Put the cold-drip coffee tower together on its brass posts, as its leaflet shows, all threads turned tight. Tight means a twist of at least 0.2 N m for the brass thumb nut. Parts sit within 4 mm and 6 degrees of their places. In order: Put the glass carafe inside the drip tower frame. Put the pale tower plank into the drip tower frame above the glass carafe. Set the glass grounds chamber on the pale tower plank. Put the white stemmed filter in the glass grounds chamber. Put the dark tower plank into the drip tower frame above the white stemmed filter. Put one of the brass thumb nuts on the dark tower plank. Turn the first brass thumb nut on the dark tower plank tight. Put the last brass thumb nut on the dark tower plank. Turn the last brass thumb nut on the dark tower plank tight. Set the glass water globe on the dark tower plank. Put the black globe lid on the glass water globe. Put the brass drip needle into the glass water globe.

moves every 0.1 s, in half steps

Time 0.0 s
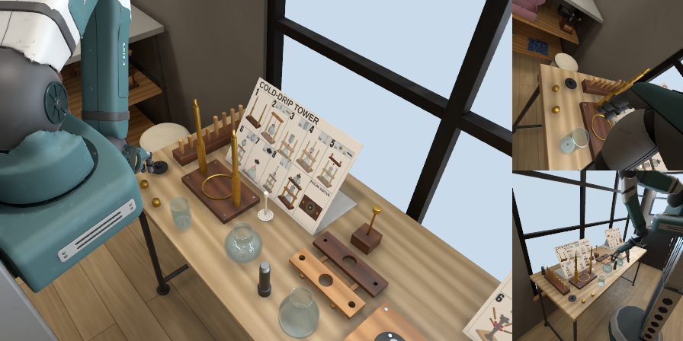C543 R429675421500600500509500600096t515488623i521606624m504606625e434545434

Rt500501500i500499500m500499500
R503494516t500512501i500488501m500488500
R506486542t500511501i500486501
R512480569500502500500t500507501i500489500m500488500
R515474587t500506500m500495500
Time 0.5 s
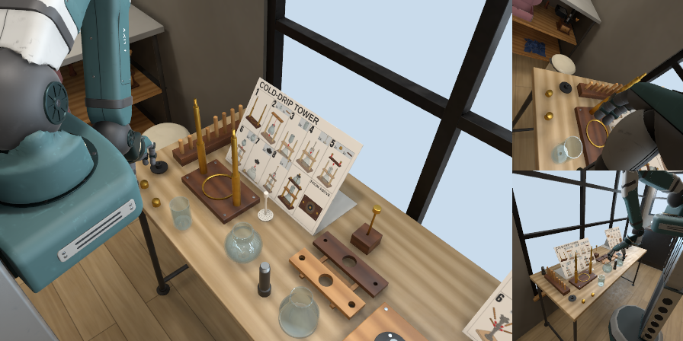C543 R430672431500600500510500599079t515499624i521591625m504593625e434538432

R516472591500502500500t500502500i500499500m500501500
R517470584500502500500t500510501i500495501m500498500
R515472566500502500500t500501500i500499500m500499500
R515472542500504500500t500507500i500495500m500496500
R516466519t500513500i500492500m500495500
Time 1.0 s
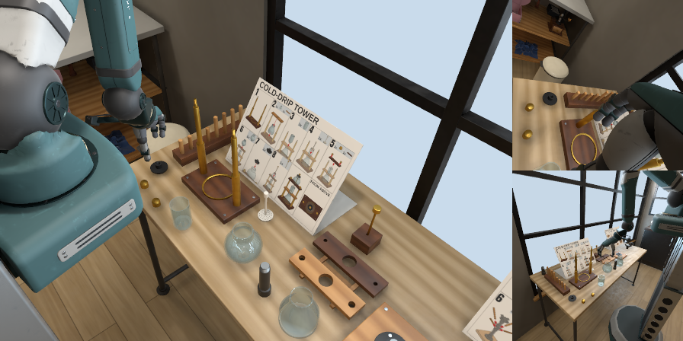C543 R434666448500600500512500599070t515505625i521588625m504591625e435525426

R519456504500506500500t500498500i500503500m500499500
R524440497500506500500
R530422496500508500500
R532408498500510500500i500502500
R534398497500510500500
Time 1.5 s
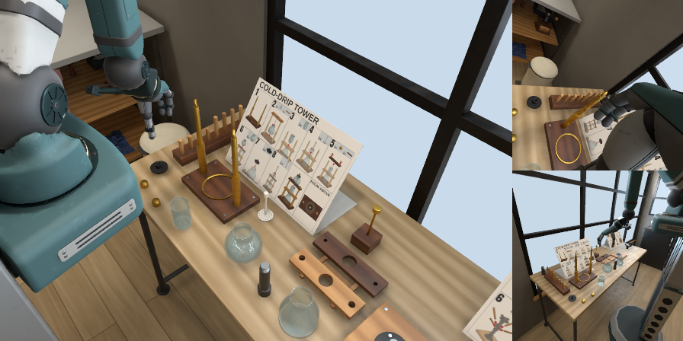C543 R441646448500600500519500598072t515504625i521590626m504590625e437508413

R533400502500508500500
R529408504500508500500
R524422505500506500500
R520436506500504500500
R513458504
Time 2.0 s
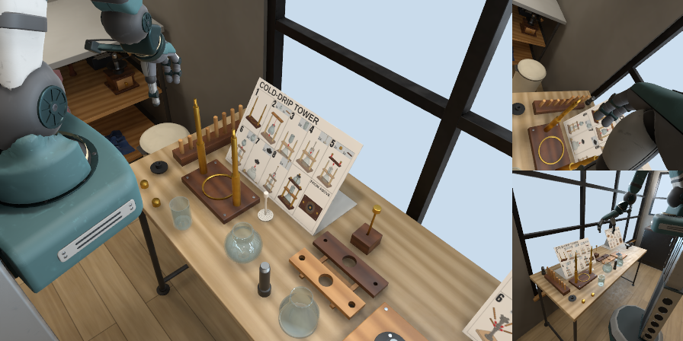C543 R447626449500600501525499597072t515503625i521590626m504590625e436492390

hold
R504498501498500500500
R502502502
R500500500500500500500
hold
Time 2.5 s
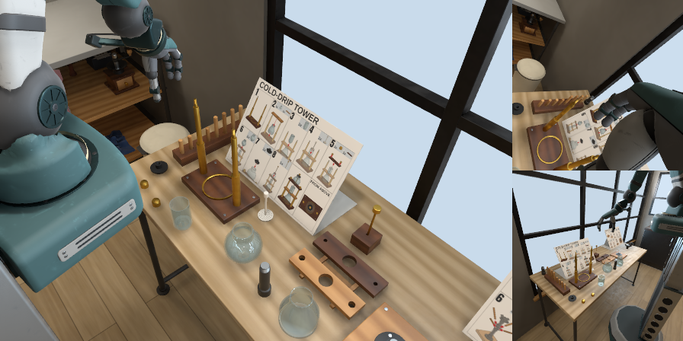C543 R447625449500600500525500597072t515503625i521590626m504590625e435491388

hold
R500502500
R502508502e500508500
R502518500e500518500
R500526500e500528498
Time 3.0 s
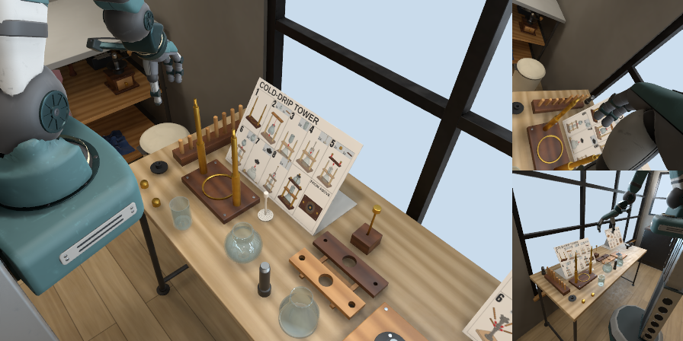C543 R447627449500600500525500597072t515503625i521590626m504590625e435492388

R500534500e500536498
R500542500e500542500
R500550500e501548506
R500556500e503552514
R500552500e502548508
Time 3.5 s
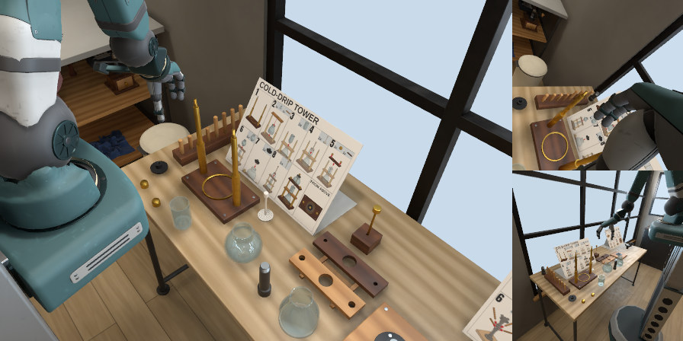C543 R447640449500600500525500597072t515503625i521590626m504590625e436503389

R500548500e501546504
R500544498e500544500
R500540498e500542498
R500542500e500542500
R500542500e500542498
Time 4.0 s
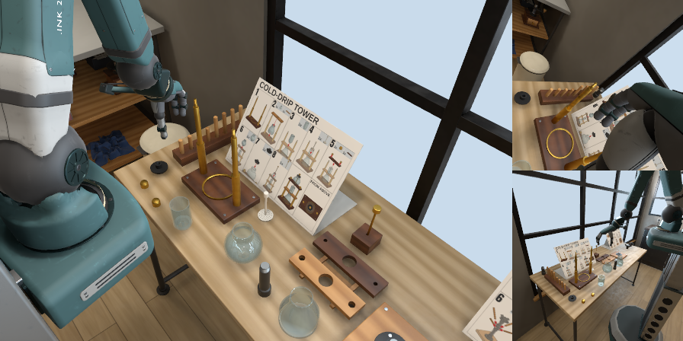C543 R447651449500600500525500597072t515503625i521590626m504590625e436515390

R500544500e500544500
R500542500e500542498
R500540500e500542498
R502544500e500544500
R502544500e500544500
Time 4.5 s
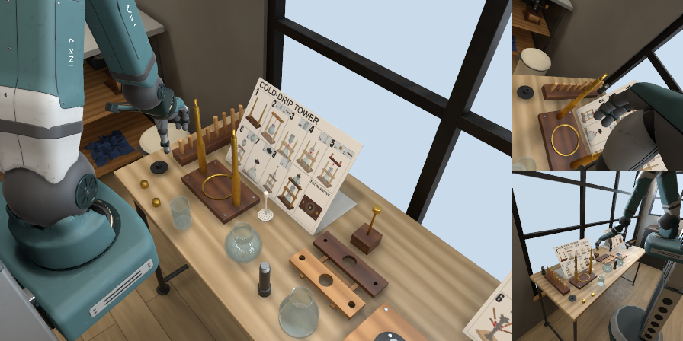C543 R447662449500600500525500597072t515503625i521590626m504590625e436526390

R500546500e500544502
R500542500e500542500
R500540500e500542498
R500542500e500542498
R500542500e500544498
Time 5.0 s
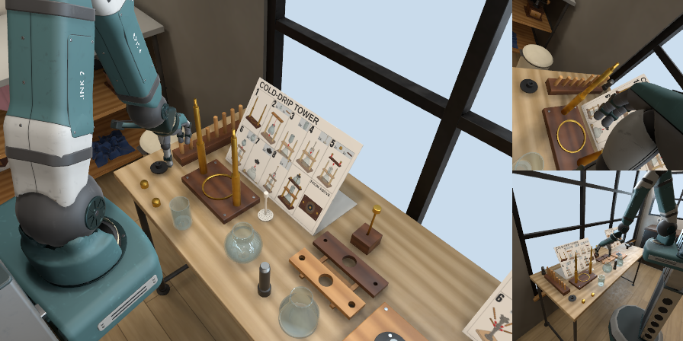C543 R447672449500600500525500597072t515503625i521590626m504590625e436537390

R500544500e500544498
R500546500e500546500
R500544500e500546500
R500544500e500544500
R500542500e500544500
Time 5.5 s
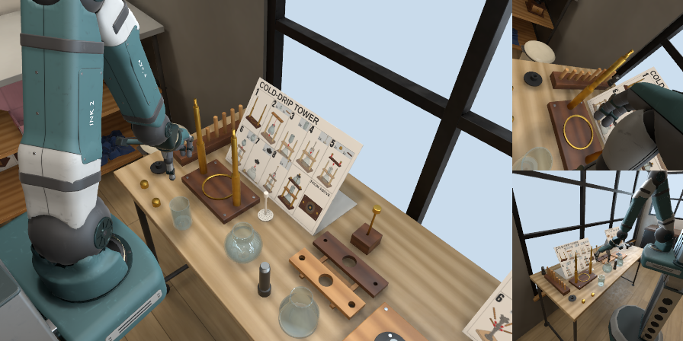C543 R447685449500600500525500597072t515503625i521590626m504590625e436548390

R500544498e500544500
R500542500e500542498
R500542500e500544498
R500540500e499542494
R502534500e497538486
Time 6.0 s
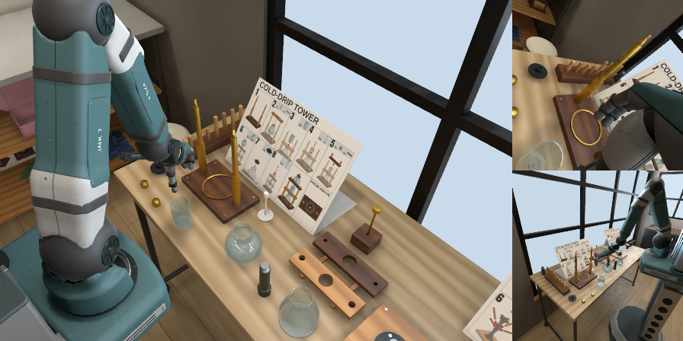C543 R447695449500600500525500597072t515503625i521590626m504590625e436560389

R502524500e498528488
R500514500e499516496
hold
hold
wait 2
B500500499
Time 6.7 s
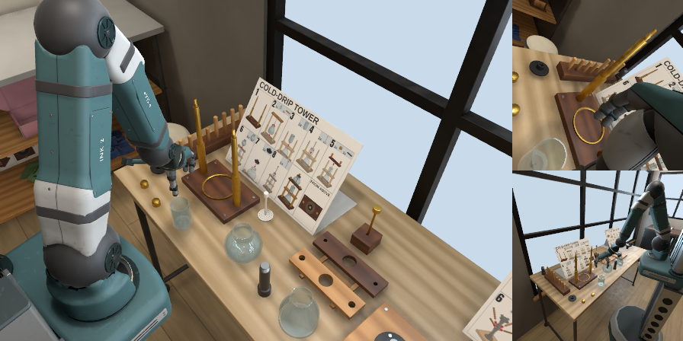C543 R447698449500600500525500597072t515503625i521590626m504590625e435564388

B498500494
B496500485
B493500474
R502500498 B490500463
B487501453
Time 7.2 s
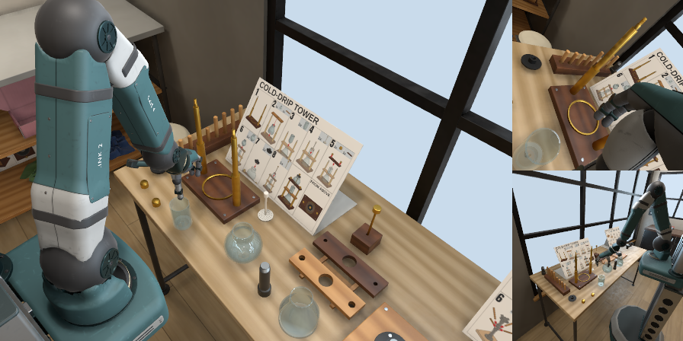C543 R451698446500600500530500595072t515503625i521590626m504590625e437564385

B485501444
B482501437
R502500500 B480501430
B479501424
B478502419
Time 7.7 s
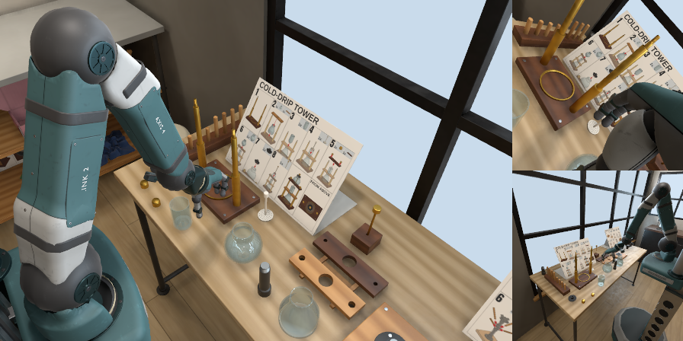C543 R469698427500600500552500585072t515503625i521590626m504590625e439564372

B477502416
B476502415
B476502416
B477502416
B478502418
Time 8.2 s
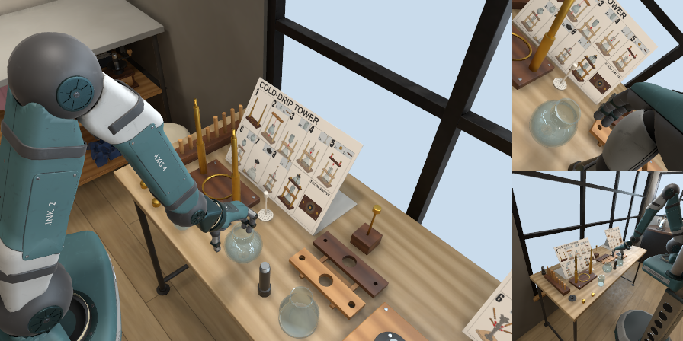C543 R483698400500600500575500566072t515503625i521590626m504590625e439564356

B479502422
B480502428
B481501435
B483501442
B486501450
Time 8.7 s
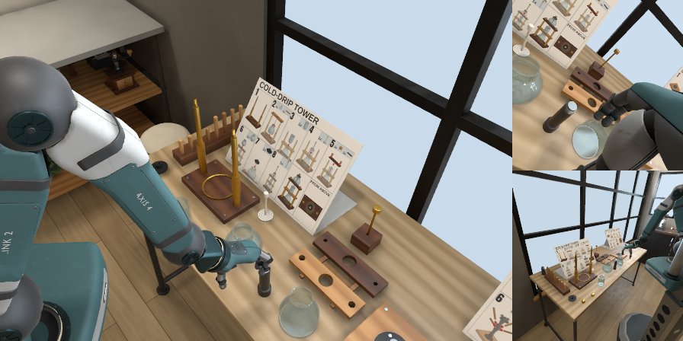C543 R488698375500600500589500545072t515503625i521590626m504590625e434564343

B489501458
B492501469
R500500502 B495501479
B497501490
hold
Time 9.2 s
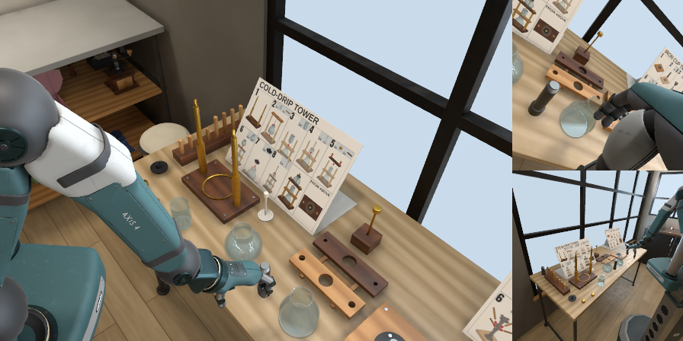C543 R489698365500600500593500536072t515503625i521590626m504590625e432564339

hold
R500500500
hold
hold
R516502507
R533502514
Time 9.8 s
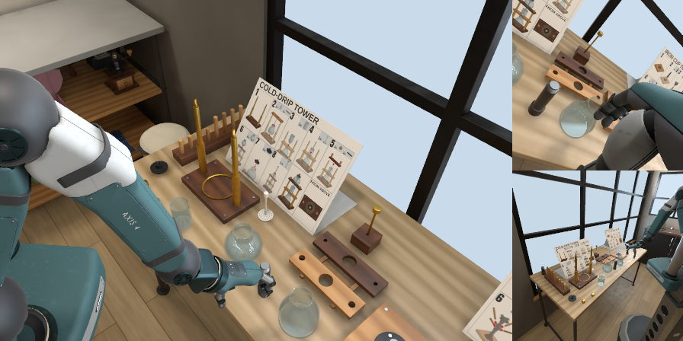C543 R490698365500600500593500536072t515503625i521590626m504590625e432564339

R551504520
R560506525
R571506529
R578506531
R576506532
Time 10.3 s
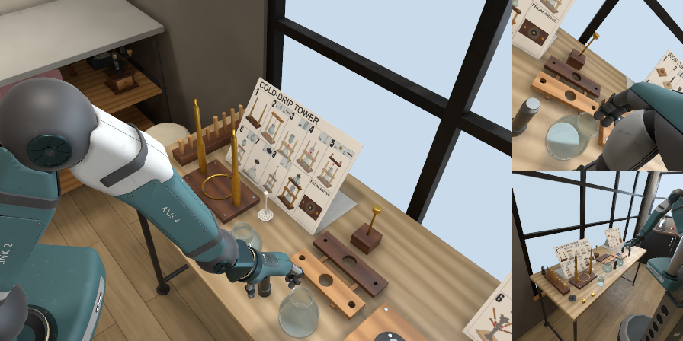C543 R506699372500600500593500536072t515503625i521590626m504590625e441569342

R567506527
R555504522
R542504518
R524502509
hold
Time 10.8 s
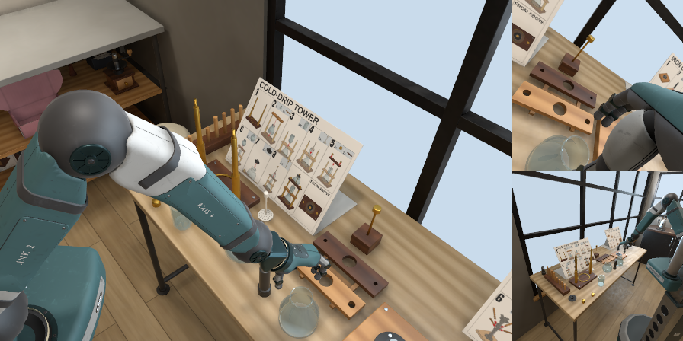C543 R518700377500600500593500536072t515503625i521590626m504590625e448574345

R500498500
hold
hold
hold
R505512497
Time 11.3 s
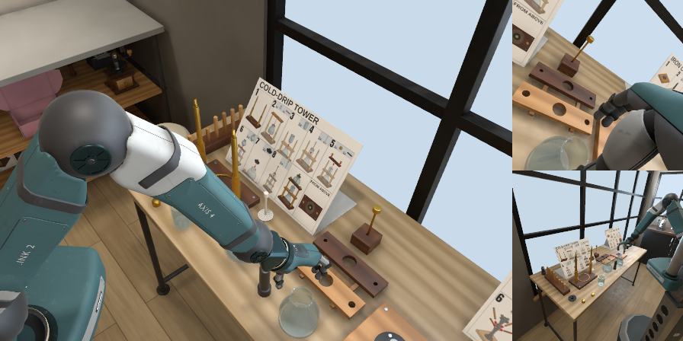C543 R519700377500600500593500536072t515503625i521590626m504590625e448574345

R513526493
R515542493500502500500
R513552493
R507558495500502500500
R504556497
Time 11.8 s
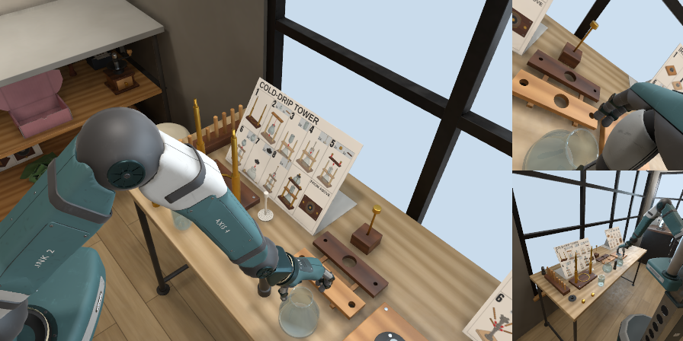C543 R522712376500600500594500535072t515503625i521590626m504590625e455582347

R500548498
R500536500
R500520500
hold
hold
hold
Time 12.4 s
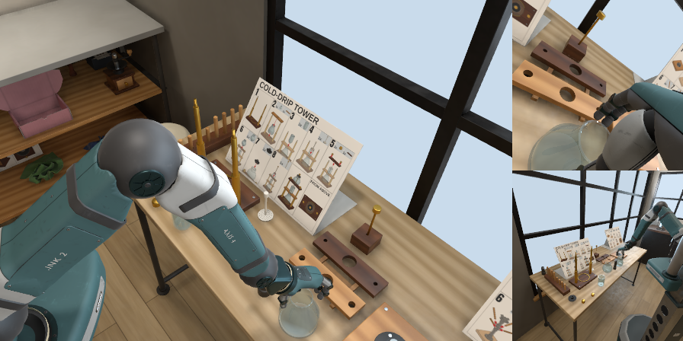C543 R522719376500600500594500535072t515503625i521590626m504590625e460587349

Rt500503500i500496500m500495500
hold
Rm500495500
Rt500503500i500496500m500495500
Ri500496500m500495500
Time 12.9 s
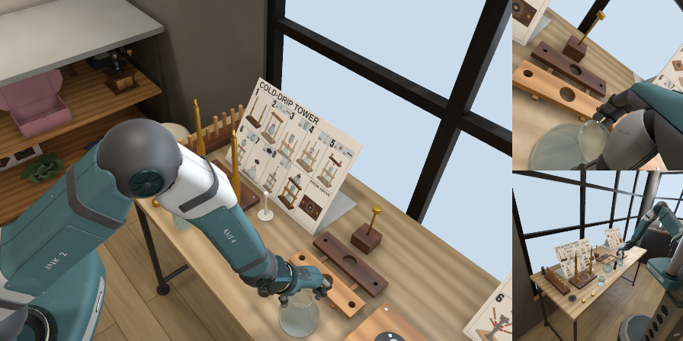C543 R522719376500600500594500535062t515507625i521585626m504583625e460587349

Rt500503500i500496500m500495500
Rt500503500i500496500m500495500
Rt500503500i500495500m500495500
Rt500503500m500495500
Rt500503500i500495500m500495500
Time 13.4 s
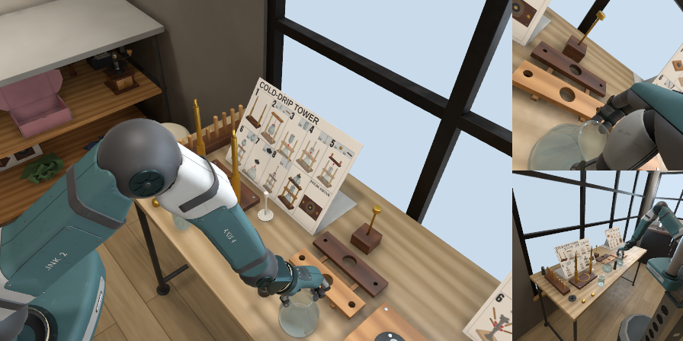C543 R522719376500600500594500535052t515511625i521579626m504577626e460587349

Rt500503500i500495500m500499500
Rt500504500i500494500
Rt500500499i500499500m500499500
Rt500506499i500495499m500496499
Rt500514498i500491498m500493498
Rt501519498i500488498m500492498
R500490500
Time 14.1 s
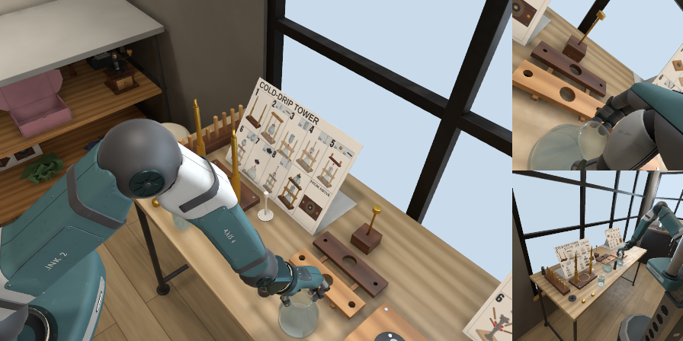C543 R522719376500600500594500535047t515513624i521574625m504575625e460587349

R500470500t501520497i499487497m500492498
R500448500
R500426500
R500408500
R498394502
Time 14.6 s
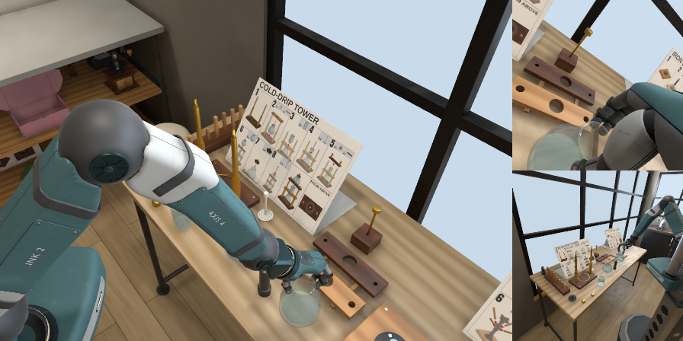C543 R522702376500600500594500535046t515513624i521574625m504574625e452578346

R490392512500496500500
R479394527500492500500
R462408546500488500500
R449426563500484502500
R439452580500478502500
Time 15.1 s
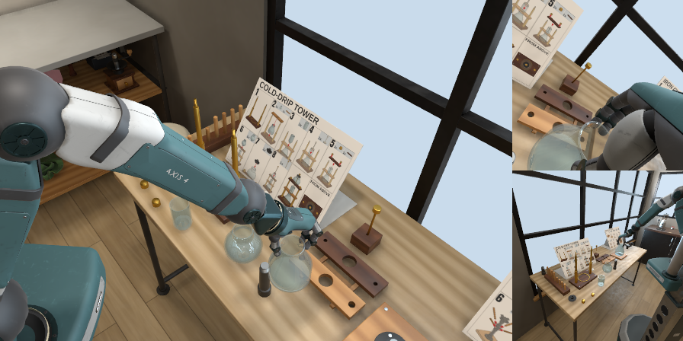C543 R513679386500600500590500544046t515513624i521574625m504574625e434565342

R432474587500476500500
R424490589500474500500
R417498586500474500500
R413502583500474502500
R408504578500476502500
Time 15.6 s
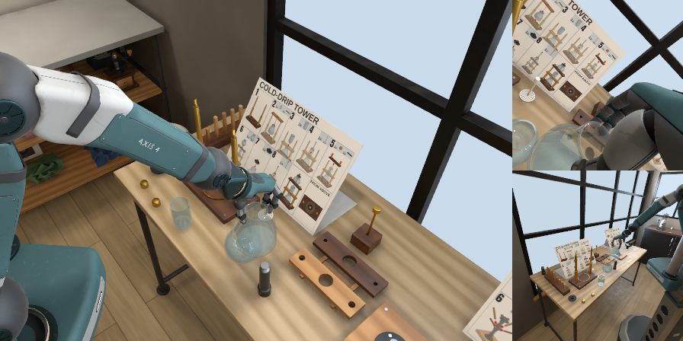C543 R494678406500600499578500563046t515513624i521574625m504574625e425563346

R405504574502476502500
R400506569502474500500
R397504564500472500500
R393504558500474502500
R391504555500474502500
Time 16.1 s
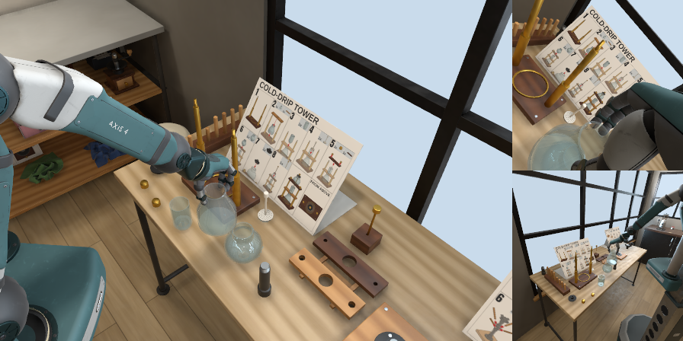C543 R469679422500600500562500579046t515513624i521574625m504574625e418561350

R388506551500472502500
R398508559500474500500
R415512574502476502500
R445518593502480502500
R481520606500486502500
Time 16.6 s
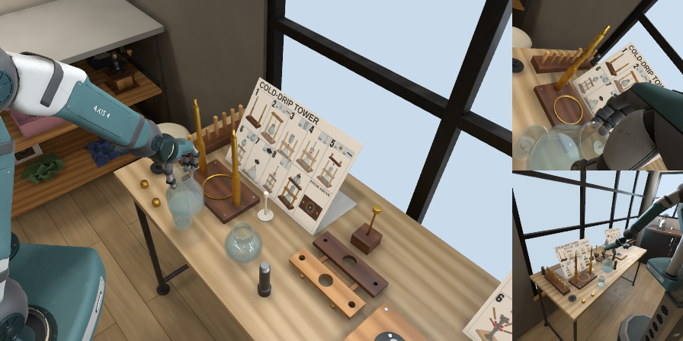C543 R450682439500600500544500590046t515513624i521574625m504574625e414563357

R509520604
R523518593
R525516574502498500500
R521512555
R515508534
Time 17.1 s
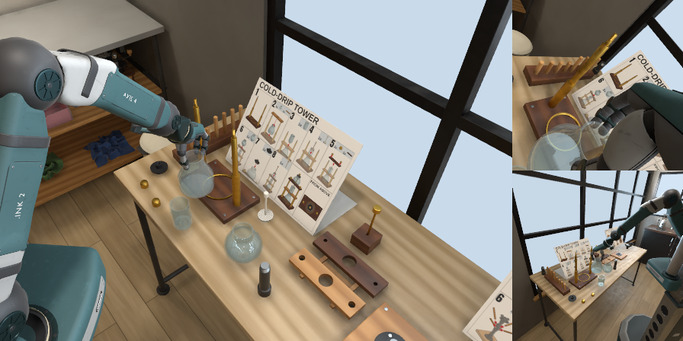C543 R456686459500600499542501591046t515513624i521574625m504574625e420573372

R508502519
R504500507
hold
hold
hold
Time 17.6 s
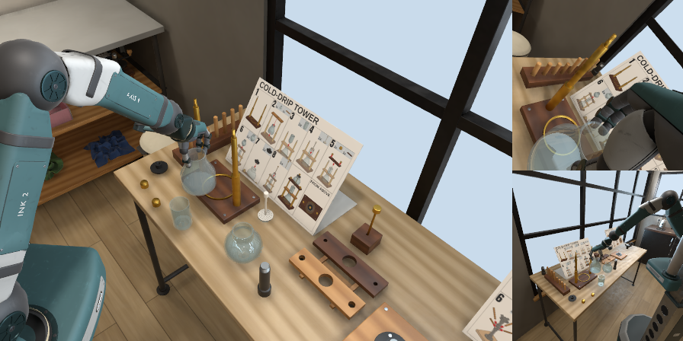C543 R456686460500600500542500591046t515513624i521574625m504574625e420574374

R507512515
R517526531
R526544548
R530552557
R533560565500498498500
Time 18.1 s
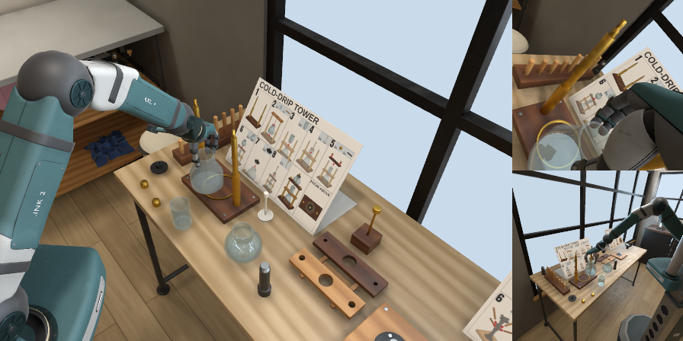C543 R461696471500600499542501591046t515513624i521574625m504574625e424583382

R534562569
R531558561
R524548546t500520497m501492498
R516534527
R508526511
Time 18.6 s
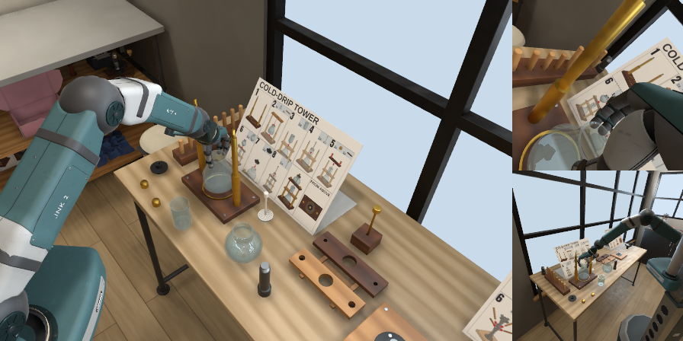C543 R468709483501600499541501591046t515513624i521573625m504574625e430600393

R502520502
R500516500
R500514500
R500514500
R500508498
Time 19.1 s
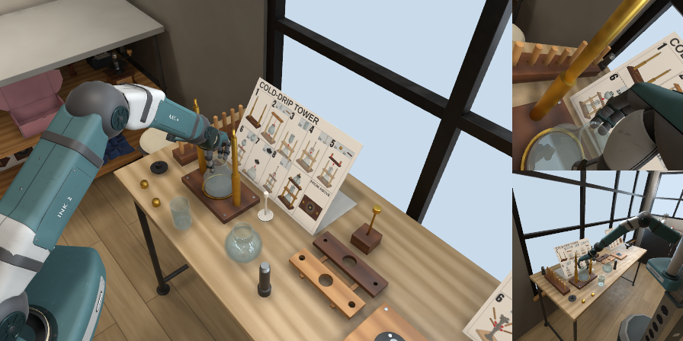C543 R468713483501600499541500591046t515513624i521573625m504574625e430603395

hold
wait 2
Rt501515499i500491499m500494499
R500496500t500505500i500497500m500498500
Rt500499500i500501500m500501500
Rt500497500i500503500m500503500
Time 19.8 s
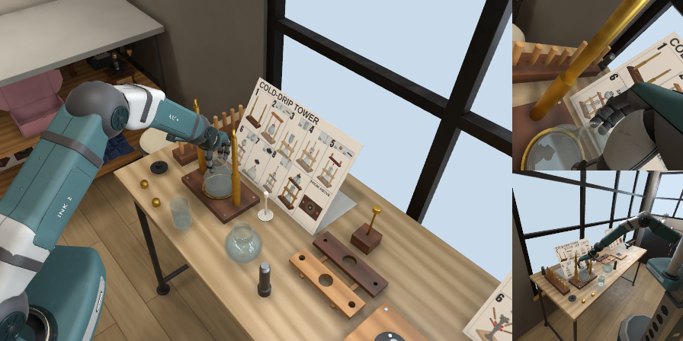C543 R468713483501600499541500591049t515511625i521575626m504576626e430603395

Rt500495500i500505500m500505500
Rt500488500i500516500m500515500
Rt500491500i500514500
Rt500497499m500509499
R500496498
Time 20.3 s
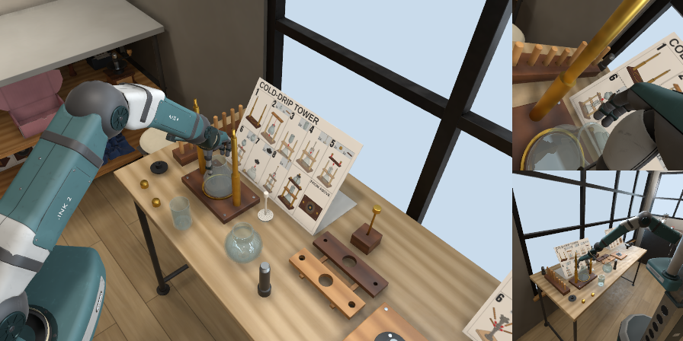C543 R468713483501600499541500591073t515502624i521590626m504590625e430603395

R500482498t500502500
R500462498
R497438496
R492420489
R478420472500498500500
